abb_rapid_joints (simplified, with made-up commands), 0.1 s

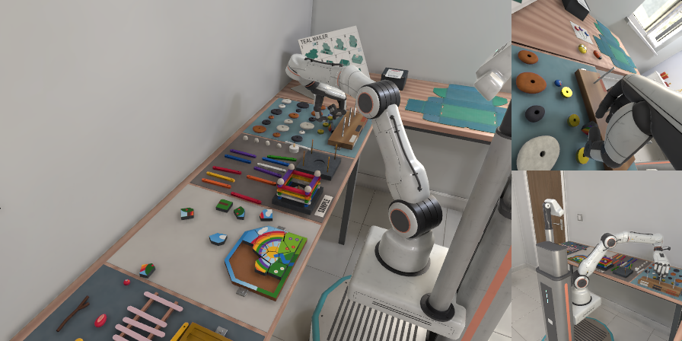R joints 34 32 68 -80 119 58, 464 -451 45, -16 5 -99, -70 -71 8, 9, tips 25 44 154, 25 88 157, 9 62 105, -14 57 94, -30 55 85. Torso joints 255. Camera 87 960 787, 38 -73 -57, -89 -46 -1
MoveAbsJ [34.1,31.7,67.6,-79.6,118.8,58.4], v10, fine, tool0;
g_MoveTo 9.4;
Set_thumb [24.7,44.2,154.5];
Set_index [25.1,87.9,156.6];
Set_middle [9.1,61.8,105.3];
Set_ring [-14.1,57.0,94.1];
Set_little [-29.9,55.3,84.8];
Set_torso [254.6];

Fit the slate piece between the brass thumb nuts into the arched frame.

MoveAbsJ [34.3,32.9,66.6,-81.8,123.7,57.2], v100, fine, tool0;
g_MoveTo 4.6;
Set_thumb [24.7,48.2,152.5];
Set_index [26.1,81.9,153.6];
Set_middle [9.1,61.8,101.3];
Set_ring [-14.1,57.0,90.1];
Set_little [-29.9,56.3,81.8];
